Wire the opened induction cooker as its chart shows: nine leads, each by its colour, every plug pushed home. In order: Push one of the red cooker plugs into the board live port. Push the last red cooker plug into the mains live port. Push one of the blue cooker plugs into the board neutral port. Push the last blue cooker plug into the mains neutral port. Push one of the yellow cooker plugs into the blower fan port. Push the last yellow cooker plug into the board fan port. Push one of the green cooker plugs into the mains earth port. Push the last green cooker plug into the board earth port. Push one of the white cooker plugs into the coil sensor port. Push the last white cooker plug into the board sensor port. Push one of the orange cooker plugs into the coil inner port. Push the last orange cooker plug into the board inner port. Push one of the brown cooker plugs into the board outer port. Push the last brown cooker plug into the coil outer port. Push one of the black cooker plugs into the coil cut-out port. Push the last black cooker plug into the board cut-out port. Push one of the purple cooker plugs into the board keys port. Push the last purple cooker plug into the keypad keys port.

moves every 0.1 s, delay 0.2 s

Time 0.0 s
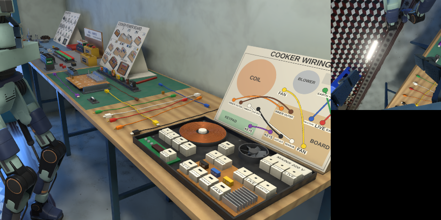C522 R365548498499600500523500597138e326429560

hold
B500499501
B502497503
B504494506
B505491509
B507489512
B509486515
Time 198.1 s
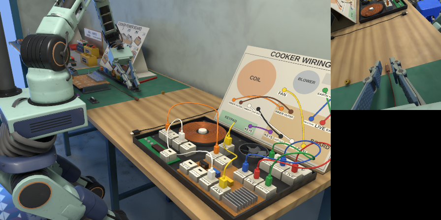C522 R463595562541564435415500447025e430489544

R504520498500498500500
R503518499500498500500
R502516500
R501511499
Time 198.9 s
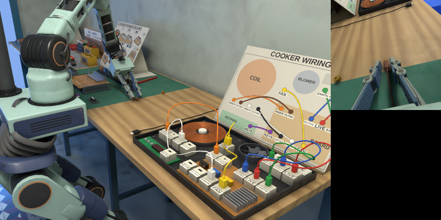C522 R465607561544564437418500443025e431495548

hold
R500500500500500500475
hold
hold
hold
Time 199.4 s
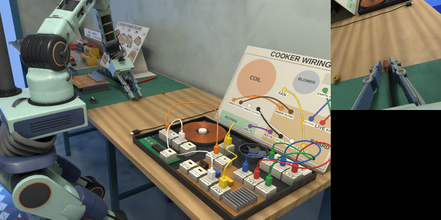C522 R465607561544564437418500443021e431495548

hold
hold
R501494500501500501500
R503485500502500501500
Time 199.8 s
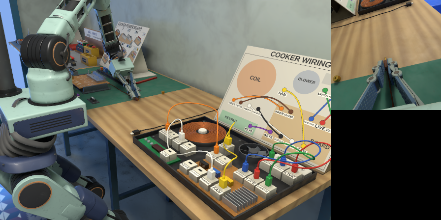C522 R465607561544564437418500443011e431495548

R503474504505500502500
R501466510508500504500
R498459517511500506500
R495455523514500508500
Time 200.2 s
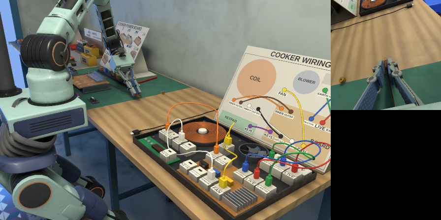C522 R466599562542568441418501443011e432486540

R493453528516500509500
R492453530516500509500
R492453530516500508500
R492453529517500508500
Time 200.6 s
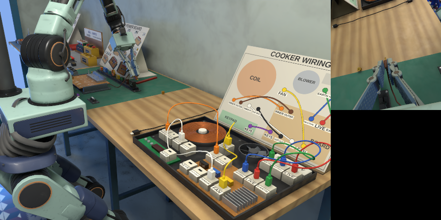C522 R463579573533584458418504443011e431473526

R492452523516502509500
R494448513515504510500
R497447499512507509500
R500449484509510508500
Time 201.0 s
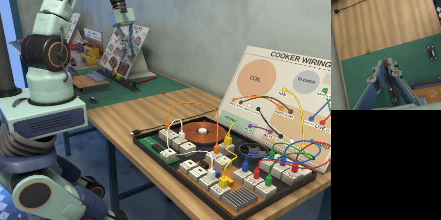C522 R460558584521595479416506446011e430464514

R502455472505511507500
R505461463501512506500
R507467456498513506500
R508472452496514505500
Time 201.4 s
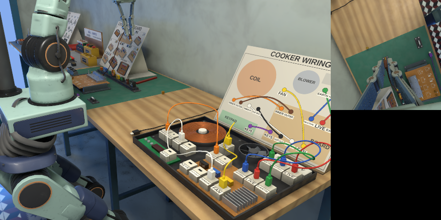C522 R460537576508599489409503459011e425458499

R509475450495513505500
R509478449494513505500
R510481447494513505500
R511484446494513505500
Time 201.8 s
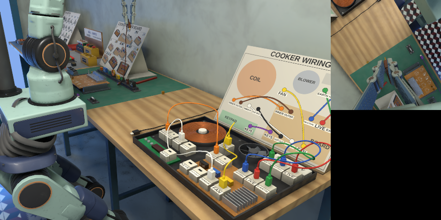C522 R464524555498599485403495478011e421455488

R512486446495513505500
R514488446496513505500
R516491446496513504500
R517495446497513504500
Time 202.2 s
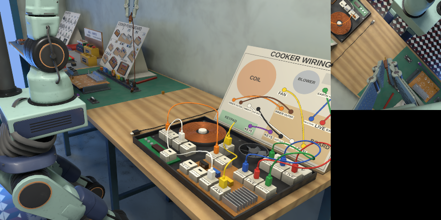C522 R469517532487597481401487498011e417453481

R518499446499514503500
R520502447500514501500
R521505448500513500500
R523509450501513499500
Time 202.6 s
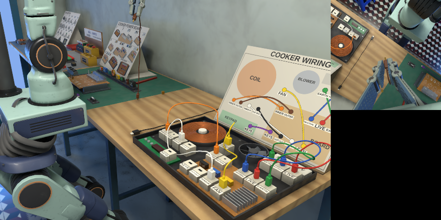C522 R476515509478596483403481518011e415453477

R525514451502513498500
R526518453503513497500
R527522456503513495500
R527525459503512494500
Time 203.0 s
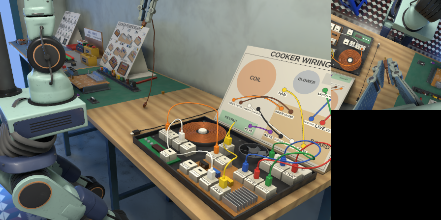C522 R486520487476597491409481537011e417453476

R528528460504512493500
R529530461504512492500
R528531461504511491500
R527531462504511491500
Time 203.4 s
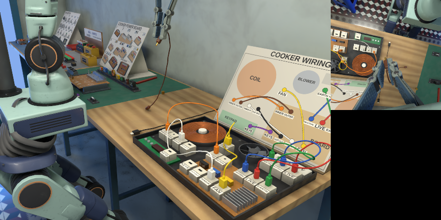C522 R498531470483599501416485552011e424454475

R527531463504511490500
R527533463505510490500
R527534464506510489500
R526535464506510488500
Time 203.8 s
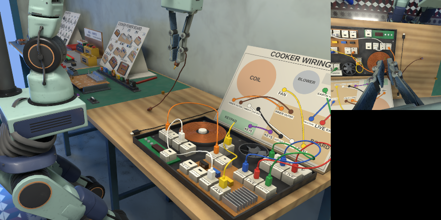C522 R510545453497599510424491564011e432456472

R525537465507509487500
R523538467508508486500
R522540468509507485500
R521543470509507484500
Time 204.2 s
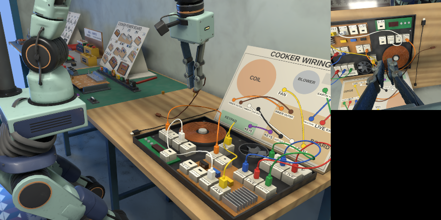C522 R521561438515597521432494574011e443460466

R520543472509507484500
R518541476508506485500
R515537481507505487500
R512531488506505489500
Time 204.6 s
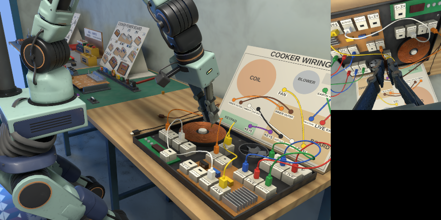C522 R529579425538587532439497580011e454468452

R509524493505504491500
R505516498503502494500
R503510500501501497500
hold
